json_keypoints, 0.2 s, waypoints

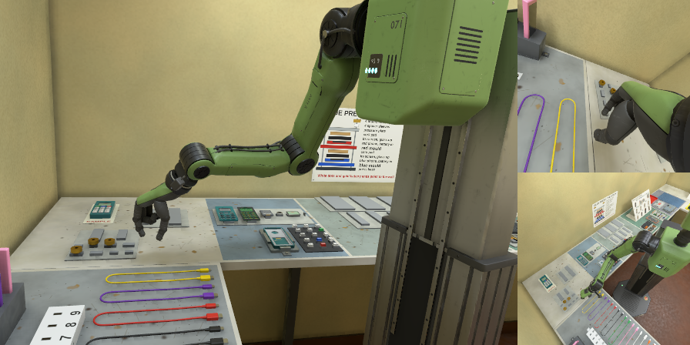R 434 -386 94, 2 -1 -100, 72 -69 2, 18, tips 15 24 124, 15 70 125, 6 43 74, -10 40 66. Base. Camera 619 520 478, -45 -86 -23, -89 44 7
{"arm": {"points": [432.0, -385.1, 213.9, 420.4, -372.7, 93.6, 448.0, -399.2, 94.3], "thumb": [15.1, 23.5, 124.0], "index": [15.3, 70.3, 125.4], "middle": [6.3, 43.3, 74.2], "ring": [-9.9, 40.1, 65.9]}, "base": [0.0, 0.0, 0.000]}

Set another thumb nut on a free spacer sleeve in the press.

{"arm": {"points": [459.9, -428.9, 207.7, 450.3, -415.6, 87.3, 474.4, -445.3, 88.1], "thumb": [14.8, 23.9, 124.2], "index": [15.3, 69.9, 125.3], "middle": [6.2, 43.4, 74.3], "ring": [-9.9, 40.1, 65.6]}, "base": [0.0, 0.0, -0.001]}
